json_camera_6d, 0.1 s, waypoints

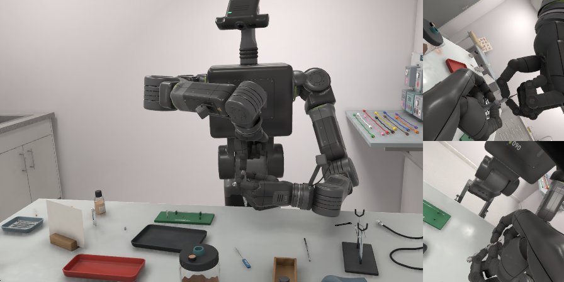R 84 73 987, 2 96 29, 21 -29 93, 0, tips 17 36 106, 20 54 108, 7 45 62, -10 43 56, -22 42 51. L 74 89 994, -70 -31 64, 71 -20 67, 0, tips 17 -35 106, 19 -55 108, 7 -45 63, -10 -43 56, -22 -42 51. Base. Camera 502, -4 -97 -24
{"right": {"position": [0.084, 0.073, 0.987], "rotation": [-0.977, -0.046, 0.209, 0.213, -0.285, 0.934], "gripper": 0.000, "thumb": [0.017, 0.036, 0.106], "index": [0.020, 0.054, 0.108], "middle": [0.007, 0.045, 0.062], "ring": [-0.010, 0.043, 0.056], "little": [-0.022, 0.042, 0.051]}, "left": {"position": [0.074, 0.089, 0.994], "rotation": [0.083, -0.928, -0.363, 0.710, -0.200, 0.675], "gripper": 0.000, "thumb": [0.017, -0.035, 0.106], "index": [0.019, -0.055, 0.108], "middle": [0.007, -0.045, 0.063], "ring": [-0.010, -0.043, 0.056], "little": [-0.022, -0.042, 0.051]}, "base": [0.000, 0.000, 0.000]}

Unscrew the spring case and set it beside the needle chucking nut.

{"right": {"position": [0.083, 0.074, 0.988], "rotation": [-1.000, 0.004, -0.028, -0.028, -0.284, 0.958], "gripper": 0.000, "thumb": [0.018, 0.043, 0.102], "index": [0.020, 0.047, 0.103], "middle": [0.007, 0.045, 0.063], "ring": [-0.010, 0.043, 0.056], "little": [-0.022, 0.042, 0.051]}, "left": {"position": [0.075, 0.089, 0.993], "rotation": [0.073, -0.933, -0.352, 0.710, -0.200, 0.675], "gripper": 0.000, "thumb": [0.020, -0.055, 0.095], "index": [0.024, -0.034, 0.090], "middle": [0.007, -0.044, 0.063], "ring": [-0.010, -0.042, 0.057], "little": [-0.022, -0.042, 0.051]}, "base": [0.000, 0.000, 0.000]}
